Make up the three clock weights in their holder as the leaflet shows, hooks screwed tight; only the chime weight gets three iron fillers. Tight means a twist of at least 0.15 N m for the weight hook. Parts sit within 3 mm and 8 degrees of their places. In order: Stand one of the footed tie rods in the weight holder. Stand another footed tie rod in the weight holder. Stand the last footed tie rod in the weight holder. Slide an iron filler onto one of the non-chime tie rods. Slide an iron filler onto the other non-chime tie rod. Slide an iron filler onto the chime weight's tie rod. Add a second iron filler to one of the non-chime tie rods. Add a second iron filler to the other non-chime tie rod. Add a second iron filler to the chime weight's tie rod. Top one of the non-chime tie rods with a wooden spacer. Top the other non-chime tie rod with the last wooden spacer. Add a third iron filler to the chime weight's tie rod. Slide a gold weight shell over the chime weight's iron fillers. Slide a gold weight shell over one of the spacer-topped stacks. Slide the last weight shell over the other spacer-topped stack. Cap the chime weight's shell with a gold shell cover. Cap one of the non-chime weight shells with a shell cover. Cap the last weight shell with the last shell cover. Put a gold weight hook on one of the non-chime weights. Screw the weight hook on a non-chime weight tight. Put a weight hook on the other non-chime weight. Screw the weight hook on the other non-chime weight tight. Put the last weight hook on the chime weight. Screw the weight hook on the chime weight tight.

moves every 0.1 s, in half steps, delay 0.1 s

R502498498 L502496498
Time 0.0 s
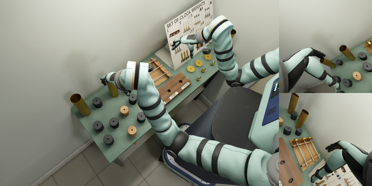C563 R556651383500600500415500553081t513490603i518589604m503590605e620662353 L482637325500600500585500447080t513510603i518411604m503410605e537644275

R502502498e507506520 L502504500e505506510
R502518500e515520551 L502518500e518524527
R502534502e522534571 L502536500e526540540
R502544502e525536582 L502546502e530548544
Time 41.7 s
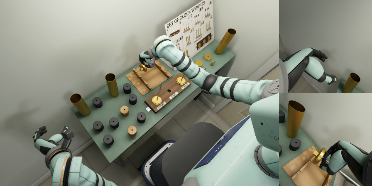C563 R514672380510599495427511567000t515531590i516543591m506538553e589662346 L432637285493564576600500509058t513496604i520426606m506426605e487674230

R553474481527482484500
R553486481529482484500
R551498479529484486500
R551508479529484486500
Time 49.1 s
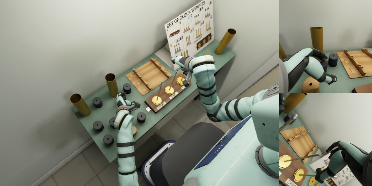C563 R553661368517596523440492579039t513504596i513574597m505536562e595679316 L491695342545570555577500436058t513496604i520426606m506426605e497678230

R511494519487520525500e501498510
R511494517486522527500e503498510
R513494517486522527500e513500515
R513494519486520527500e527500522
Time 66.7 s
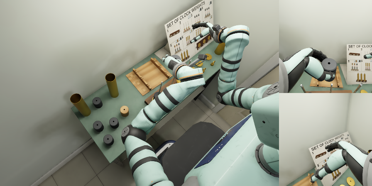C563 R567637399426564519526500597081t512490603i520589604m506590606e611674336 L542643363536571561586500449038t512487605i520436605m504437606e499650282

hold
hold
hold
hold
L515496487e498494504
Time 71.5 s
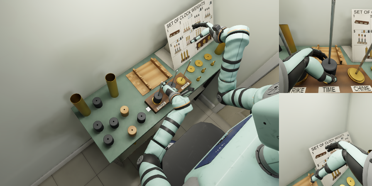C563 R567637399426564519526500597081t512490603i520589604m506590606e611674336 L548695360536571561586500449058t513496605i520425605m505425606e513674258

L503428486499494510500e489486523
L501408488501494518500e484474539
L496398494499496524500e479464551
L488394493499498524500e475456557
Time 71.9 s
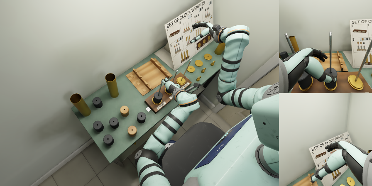C563 R567637399426564520526500597081t512490603i520589604m506590606e611674336 L548680358527574562587509452058t513496605i520425605m505425606e511671263

L480396493499498526500e469452554
L469400490501498526500e463446548
R494496492 L457406486501498526500e456448538
R469496474502500498500 L441418479503496524500e455464519
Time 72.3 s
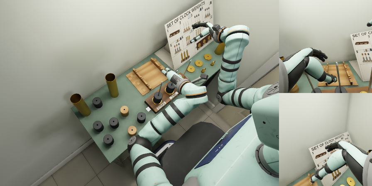C563 R567637398426564520526500597081t512490603i520589604m506590606e610674335 L540656356509578562584527453058t513496605i520425605m505425606e501658276

R442498455502498496500t500502501i500493502m500497500e473506486 L427432474505494520500e454482499
R425504440504496496500t500508501i500488501m500491500e493506488 L416448469505494516500e449492483
R422514431506494494500t500512501i500487501m500488500e499508482 L408464467505492512500e440494471
R424522428506494492500t500511501i500496500m500489500e499510480 L406476463505492510500e434496460
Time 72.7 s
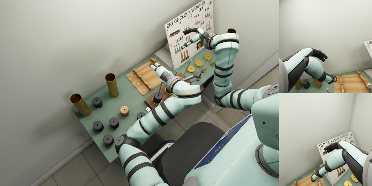C563 R554639389427566520524497597076t512493604i520580606m506584606e607675333 L524646351498577564582538457058t513496605i520425605m505425606e493656274

R426526426506494492500t500509501i500497500m500496500e505504488 L406484461506492506500e431494450
R430528424507492490500t500502500i499500500m500501500e501504488 L406490461506490502500e431492444
R432530422507490488500t500499500i499495500m500497500e489504487 L406494459506488500500e434490436
R432528420507490490500t500495499i500499500m500498500e486500499 L406496457508488498500e438488430
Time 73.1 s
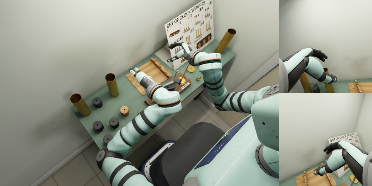C563 R536646370432570521518489598061t513503606i520575606m506577606e606677328 L500643342491573568583543465058t513496605i520425605m505425606e474654259

R433524418505488490500t500498499m500497500e478496503 L406498457508488496500e442486425
R437522416503486490500t500498499e472494504 L408498455506488494500e448484421
R439522416500482492500t500501499e468496498 L411496451507488490500e455480419
R445526417496478494500t500502500e475500489 L413494449507486488500e461480418
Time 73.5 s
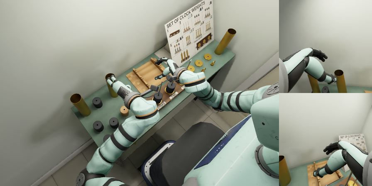C563 R521652352435574517508484598062t513500605i520575606m505575606e600676328 L479643332488570571588540475058t513496605i520425605m505425606e462650241

R451534417494474496500t500503500e487502489 L413492447507484486500e469478418
R464552424492470498500t500507500i500497500m500496499e516502507 L417488443507484482500e475476418
R478570435488466499500t501517500i499492500m500491499e543502514 L421482439507484480500e481474419
R491582447486464503500t500501500i499500500m500500499e564496530 L425478438507482478500e486472421
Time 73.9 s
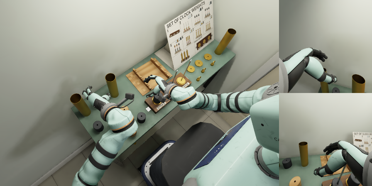C563 R512664334435576499486489598050t513509605i520572606m505571605e603677328 L460641319489567573595528488058t513496605i520425605m505425606e456645222

R500590458486464505500t500495500i500503500m500504501e577486546 L430478434507480476500e490468421
R510598469486464505500e577478554 L432478428507482474500e495462418
R513598475488466505500e569472552 L434480422505484476500e501456412
R511586481490468503500m500501500e550472543 L439488418503486480500e509454406
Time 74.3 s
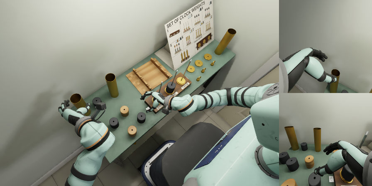C563 R512683326436573478464496593057t513505605i520574606m505574606e615674335 L446637306492565576599511500058t513496605i520425605m505425606e455638208

R509564488492474504500e532474532 L445494417503488484500
R506534496494486502500 L452500425503492488500
R504510502 L463506438500496494500
L480504463
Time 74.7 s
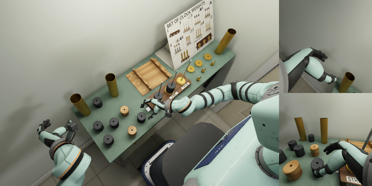C563 R513695323439571465450500587058t513504605i520574606m505575606e622670342 L434636289494564577600500507058t513496605i520425605m505425606e459629187

hold
L502498500
hold
hold
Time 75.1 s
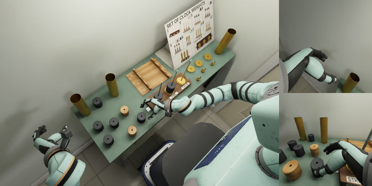C563 R513695323439571465450500587058t513504605i520574606m505575606e622670342 L432637286494564576600500508058t513496605i520425605m505425606e461627182

R504496498
L504496500
L506498502
hold
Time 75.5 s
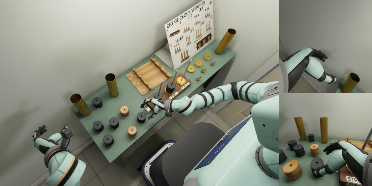C563 R514695323439571465450500587058t513504605i520574606m505575606e623670342 L432637286494564576600500508058t513496605i520425605m505425606e461627182

hold
hold
R494514496
R488530491
R487534489
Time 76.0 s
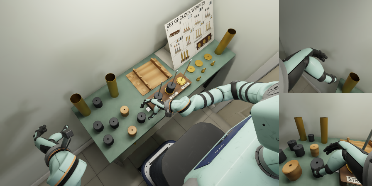C563 R513697323439571465450500587058t513504605i520574606m505575606e622670341 L432637286494564576600500508058t513496605i520425605m505425606e461628182

R487534489i500499500m500497500
R488530491t500506500i500493500m500492500e486506493
R492522494t500510500i500489500m500488500e490504497
R498510496i500490500m500488500e494504496
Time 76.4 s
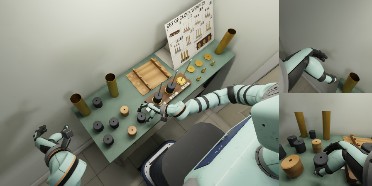C563 R509705321439571465450500587055t513505605i520572606m505572606e619673338 L432637286494564576600500508058t513496605i520425605m505425606e461628182

Rt500509500i500493500m500494500
R502498498500498500500t500499499i500499499m500498499
Rt501511498i499494498m500493497
Rt501523495i499488498m499487496
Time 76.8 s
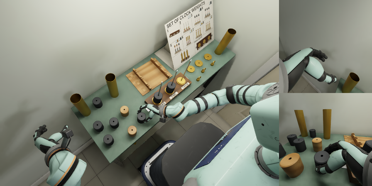C563 R509706320439571464449500586042t513511605i520565605m506565606e618673338 L432637286494564576600500508058t513496605i520425605m505425606e461628182

Rt502532492i498484497m499484495
hold
Rt503532490i498482496m500482494
hold
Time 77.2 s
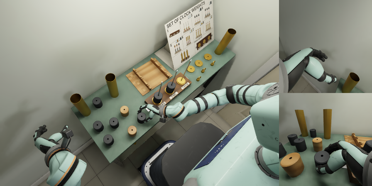C563 R509706320439571464449500586038t513513604i520564605m506564605e618673338 L432637286494564576600500508058t513496605i520425605m505425606e461628182

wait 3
R502490500
R502482500
R502470502502502502500
R502460502502502500500
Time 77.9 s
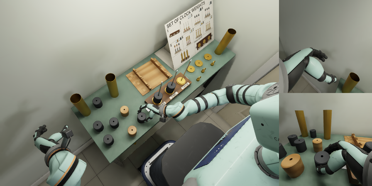C563 R509704321439571465450500587038t511512604i520563605m506563605e618673338 L432637286494564576600500508058t513496605i520425605m505425606e461628182

R500442506502502498500
R497420512504502498500t506533490m499483495e481488521
R495406520506502496500e470482526
R492398528508504492500e460482528
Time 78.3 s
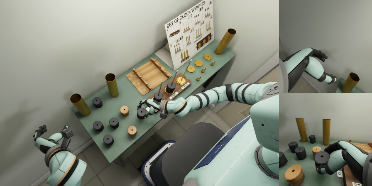C563 R508691323440573467451499587038t511512604i520563605m505563605e616672340 L432637286494564576600500508058t513496605i520425605m505425606e461628182

R492396534510504493500e452478527
R494398540510504493500e452474529
R497400546512504493500e452470531
R503406552513504491500e458466534
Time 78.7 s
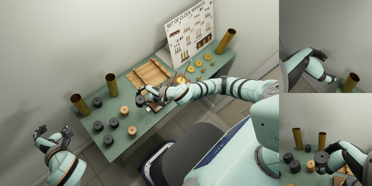C563 R506670331444579475454495588038t513512604i520563605m505563605e607667346 L432637286494564576600500508058t513496605i520425605m505425606e461627182

R512416565512504493500e476462539
R524428573512504495500e502460542
R542450578508506496500e534466538
R558470579504508500500e564474530
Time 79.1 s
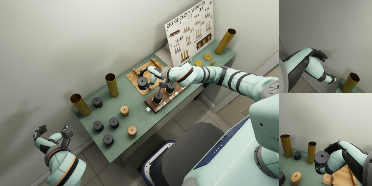C563 R511654348448584484456490589038t513512604i520563605m505563606e605657356 L432637286494564576600500508058t513496605i520425605m505425606e461627182

R574486576498510504500e589482519 L504496498500498500500
R582494567494512508500e604488506
R589490553489514513500e611490492
R596484544485514515500
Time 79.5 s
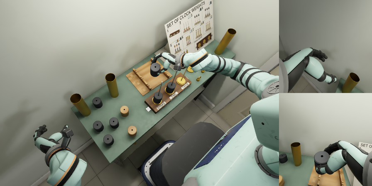C563 R525652362443581485463491593038t513512604i520563605m505563606e621655358 L432637286494564576600499509058t513496605i520425605m505425606e461627182

R596476538485514513500
R596470536487512511500
R594468537489508509500 L502496498
R590468539494506506500
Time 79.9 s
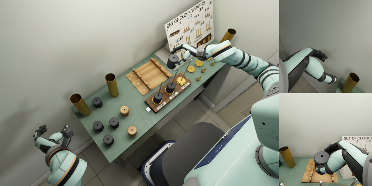C563 R546647371434573482472498596038t513512604i520563605m505563606e647649353 L432637286494564576600500509058t513496605i520425605m505425606e461628182

R582470539496506504500
R570474532e554478467
R541484518e527492480
Re506498494
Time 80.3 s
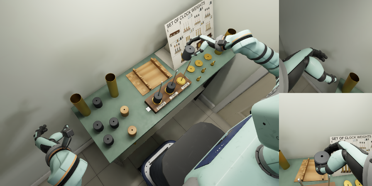C563 R563642379431571482475500597038t513512604i520563605m505563606e665641345 L433637286494564576600500509058t513496605i520425605m505425606e461628183

R500494500
hold
R506496498
R520498495
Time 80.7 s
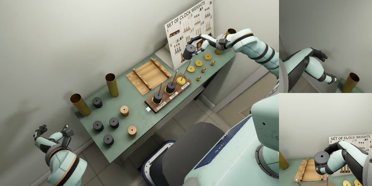C563 R563642379432571482475500597038t513512604i520563605m505563606e665641345 L432637286494564576600500509058t513496605i520425605m505425606e461627183

R530500494
R530506494
R522512495
R510516497
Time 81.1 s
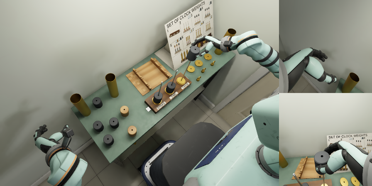C563 R569645378431571482475500597038t513512604i520563605m505563606e669643338 L432637286493564576600500509058t513496605i520425605m505425606e461627183

R502520496
R500530498
R500542498
R500562496
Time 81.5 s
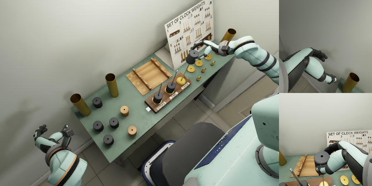C563 R569653378431571482475500597038t513512604i520563605m505563606e668648334 L432637286494564576600500509058t513496605i520425605m505425606e461627183

R500576496
R502582498
R502584498
R502582498
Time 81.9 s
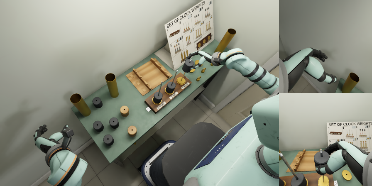C563 R569672378431571482475500597038t513512604i520563605m505563605e666658324 L432637286494564576600500509058t513496605i520425605m505425606e461627183

R502582498
R502582498
R502576498e482528471
R502552498e485520479
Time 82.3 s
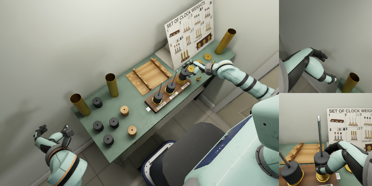C563 R569692378431571482475500597038t513512604i520563605m505563606e662665317 L432637286494564576600500509058t513496605i520425605m505425606e461628183

R502524498e494508492
R504506498e498502498
hold
hold
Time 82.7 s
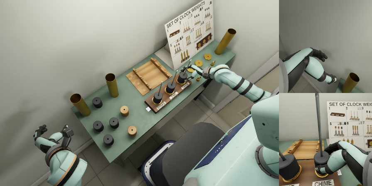C563 R569696378432571483475500597038t513512604i520563605m505563605e661666315 L432637286494564576600500509058t513496605i520425605m505425606e461628183

hold
R500498498t501518497i499491499m500491498 L512528505500504500500
Rt500501500i500500501m500499500 L521560513498506500500
Rt500499500i500501500m500501500 L527578518496510500500
Rt500499500i500501500m500501500 L531588518494514498500
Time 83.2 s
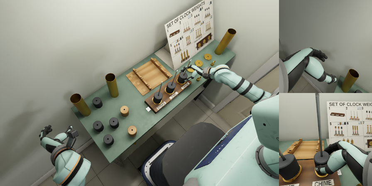C563 R569696378431571483475500597041t513510605i520564606m505564606e661666315 L435646288496565576600500505058t513496605i520425605m505425606e463636184

Rt500499500i500502500m500502500 L533590518494518498500
R502496498t500498500i500503500m500502500 L533592520494518500500e520540505
Rt500493499i500508499m500508499 L535590520496516500500
R504494500i500509499m500510499 L535590520496514500500
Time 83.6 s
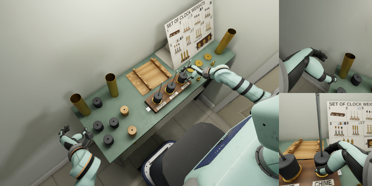C563 R569696378432571482475500597045t513509605i520566606m505566606e661666315 L442665292505568573600499494058t513496605i520425605m505425606e467644185

R522482509500502500500t500496500i500506500m500507500 L531590522496510502500
R537464518500506498500m500503500 L527588526498508502500
R535442526502510498500 L520576527500508502500e521540525
R524424533502514498500t500501500 L513560525e512528527
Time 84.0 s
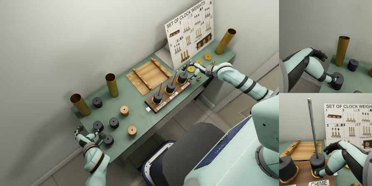C563 R573692380432571484478500597059t512503604i520575606m505575605e664663316 L448686298511570570599499485058t513496605i520425605m505425606e474656189

R510416537500516498500 L505532514498502500500e507516516
R500412536502520498500 L502508502e504506504
R494410534502524500500 L500498498500500500500
R488410531502526502500
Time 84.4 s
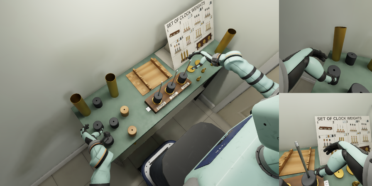C563 R576675389431572493490500600058t512504604i520575606m505575605e665660323 L450695301512571569599500483058t513496605i520425605m505425606e476660193

R485410523502526506500
R483408519501528510500
R479408515501528512500
R477412511501524512500
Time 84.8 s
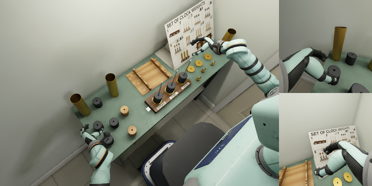C563 R572652396428568511514499599058t512504604i520575606m505575605e656659337 L450695301512571569599500483058t513496605i520425605m505425606e476660193

R477422509502518508500
R480440507500512504500
R488466503
R498486500
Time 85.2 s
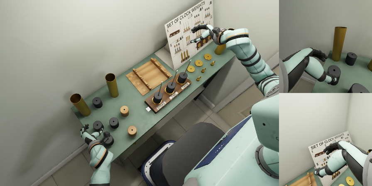C563 R567637398426565520526500597058t512504604i520575606m505575605e649655347 L450695301512571570599500483058t513496605i520425605m505425606e476660193

hold
hold
hold
R500498498
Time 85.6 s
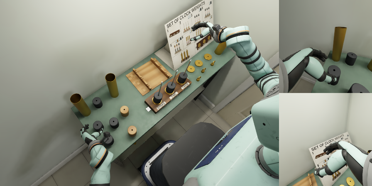C563 R567637399426565520526500597058t512504604i520575606m505575605e649655348 L450695301512571570599500483058t513496605i520425605m505425606e476660193

hold
R500498498 L498498498
R500498498
R500498498
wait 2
L504514506
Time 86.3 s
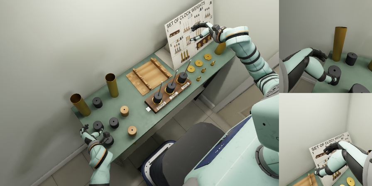C563 R567637399426565520526500597058t512504604i520575606m505575605e649655347 L450695301512571570599500483058t513496605i520425605m505425606e476660193

L507530514
L507534518
L505534516t500498500i500503500m500503500
L505528514t500493500i500508500m500508500e507514518
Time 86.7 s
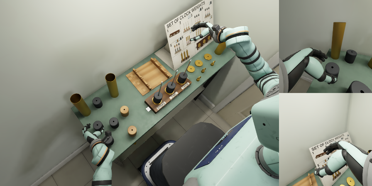C563 R567637399426565520526500597058t512504604i520575606m505575605e649655347 L451701304512571569598500483058t513496605i520425605m505425606e478663196

L503522510t500489500i500512500m500512500e503508514
L504510504t500489500i500512500m500512500
L502500500t500490500i500505500m500506500
Lt501496499m500503498
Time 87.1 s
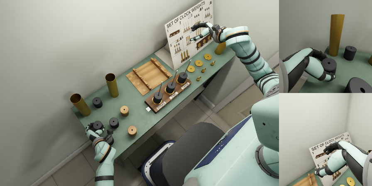C563 R567637399426565520526500597058t512504604i520575606m505575605e649655347 L451706307512571570599500483041t512489605i521435606m505435606e479666199

Lt501483497i499508499m500509497
Lt502472493i498515497m499515495
Lt503469491i498516496m499516495
Lt503467490i498519495m499518494
Lm500518494
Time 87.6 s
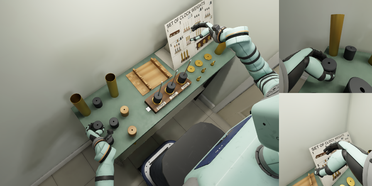C563 R567637399426565520526500597058t512504604i520575606m505575605e649655347 L451706307512571570598500483038t512487605i521436605m505436605e479666199

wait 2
L500492498
L502484498
L504472500
L506460502500502500500
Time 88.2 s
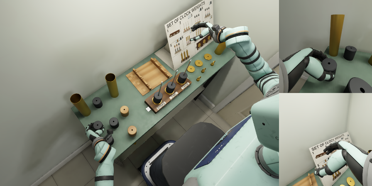C563 R567637399426565520526500597058t512504604i520575606m505575605e649655347 L451705307512571569599499483038t511487605i521437605m505436605e479665199

L516442505500506500500t506467489
L529428512500508500500e476482505
L545420521498510500500e473484518
L558416529496514500500e476490531
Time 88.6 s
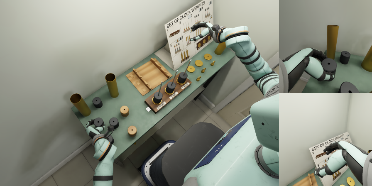C563 R567637399426565520526500597058t512504604i520575606m505575605e649655347 L455694309515571568598500479038t511487605i521437605m505436605e476663199

L568418534496514500500e482496543
L574422536496514498500e487504555
L578428537498514498500e492510566
L580432539498512498500e500514576
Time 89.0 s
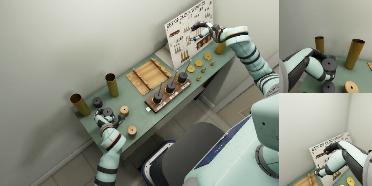C563 R567637399426565520526500597058t512504604i520575606m505575605e649655347 L469678316522573564595498470038t511487604i521437605m505437605e472662208

L582434541500510500500t506466490m500517495e509516587
L584436543502508500500e519516593
L582440543502506500500e528516598
L584442543504506500500e538512598
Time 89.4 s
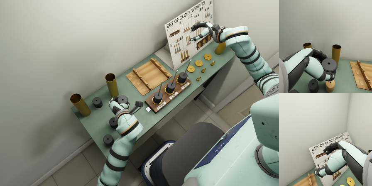C563 R567637399426565520526500597058t512504604i520575606m505575605e649655347 L490663327527574562593498463038t512487605i521437605m506437606e476667232

L584444545e548508599
L582444545504502498500e556504599
L582444543506502500500e561498594
L582444543506500500500e565490588
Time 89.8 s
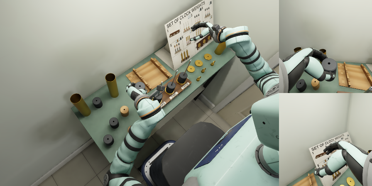C563 R567637399426565520526500597058t512504604i520575606m505575605e649655347 L506653336528572563592498460038t512488605i521437605m506437606e485668249

L572448536504500500500t506466489e560484576
L559458527502502500500
L533474514
hold
